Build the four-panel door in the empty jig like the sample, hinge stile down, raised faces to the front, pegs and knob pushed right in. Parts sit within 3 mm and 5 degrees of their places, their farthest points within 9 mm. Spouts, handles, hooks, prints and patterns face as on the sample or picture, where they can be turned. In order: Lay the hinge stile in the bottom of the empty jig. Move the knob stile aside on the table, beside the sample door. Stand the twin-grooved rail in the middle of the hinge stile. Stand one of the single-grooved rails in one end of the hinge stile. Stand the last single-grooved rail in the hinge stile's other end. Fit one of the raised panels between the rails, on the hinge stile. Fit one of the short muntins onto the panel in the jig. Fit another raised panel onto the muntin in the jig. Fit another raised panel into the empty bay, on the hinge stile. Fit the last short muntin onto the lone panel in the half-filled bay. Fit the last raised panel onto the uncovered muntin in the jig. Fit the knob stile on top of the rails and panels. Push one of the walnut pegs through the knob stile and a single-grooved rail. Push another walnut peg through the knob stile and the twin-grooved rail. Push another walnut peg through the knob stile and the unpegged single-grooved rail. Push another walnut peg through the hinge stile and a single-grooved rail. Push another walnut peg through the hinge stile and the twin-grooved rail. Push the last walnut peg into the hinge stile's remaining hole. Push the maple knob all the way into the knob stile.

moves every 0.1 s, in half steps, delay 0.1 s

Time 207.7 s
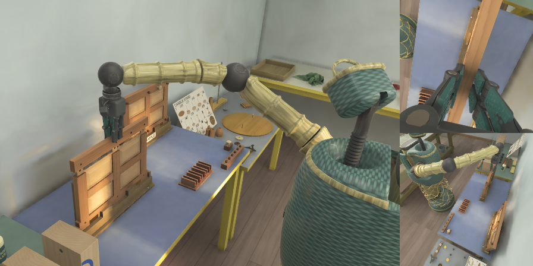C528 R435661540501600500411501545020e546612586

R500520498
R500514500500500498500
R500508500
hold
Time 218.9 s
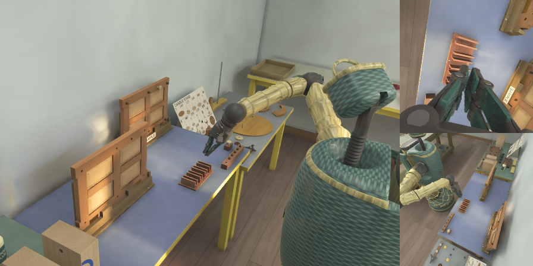C528 R528701594462590520420457541006e647636655

R439474415511500521500e399454475
R439474413509500522500e396456470
R439474415509500522500e394458464
R439476417511500521500e390460458
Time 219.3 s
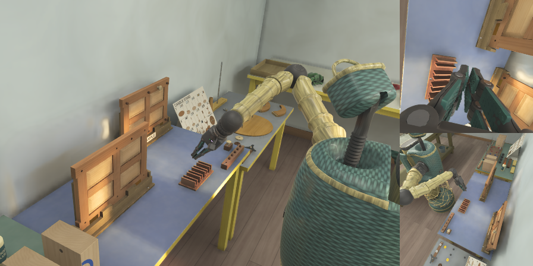C528 R515696575448581527428442537006e625626650

R437478417511498521500e389464448
R437476417511498521500e391468442
R437476417511500521500e390472438
R437478417511500521500e392474432
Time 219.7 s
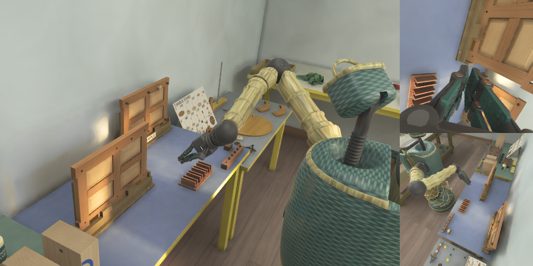C528 R501691558436569533438428531006e600617639

R437480417511500519500e398478427
R435480417511500521500
R435480417511498521500
R435480417511498521500
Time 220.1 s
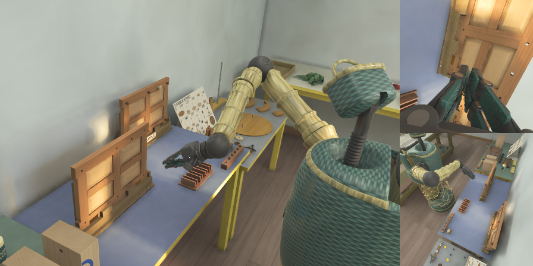C528 R487686539427556539450417525006e577612623

R434480419509500522500e415494414
R432482422511500521500e419502414
R432484422511498521500e427498410
R432482422511498521500e435498407
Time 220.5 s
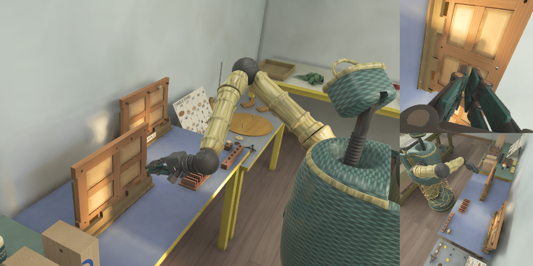C528 R472682522419541543464409518006e558610603

R430482424511500521500
R428484428511500521500
R426484428511498521500
R422484432511498521500
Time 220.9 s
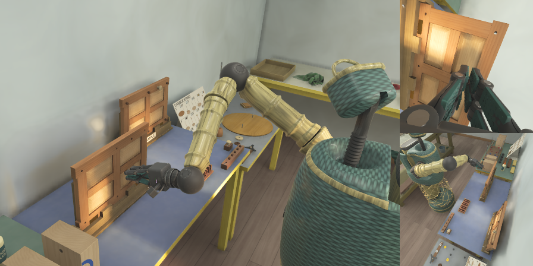C528 R456679505414524545479403511006e545610582

R419484438511500519500
R411486453511500519500
R410488467511498519500
R425492490509498516500
